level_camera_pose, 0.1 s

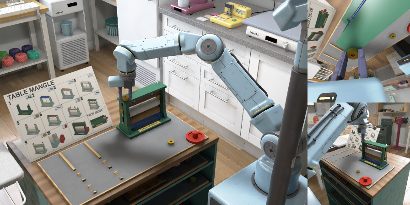R -116 798 1353, 0 100 0, 100 0 5, 26. Base. Camera 1005, -1 52 85, 100 2 0
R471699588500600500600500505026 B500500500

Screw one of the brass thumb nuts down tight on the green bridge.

R471700587500600500593500464000
